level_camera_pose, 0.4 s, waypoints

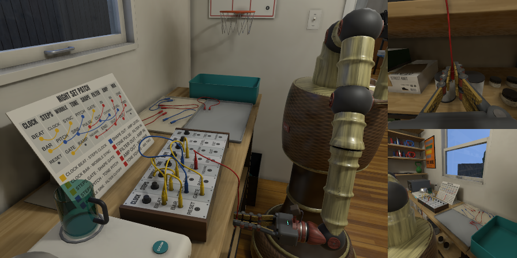R 147 636 651, -97 0 24, 24 -2 97, 8. Base. Camera 1318, 0 42 91, 100 0 0
R537659413403500524524498597008 B500500500

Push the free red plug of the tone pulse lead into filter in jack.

R544639411403500524524498597000
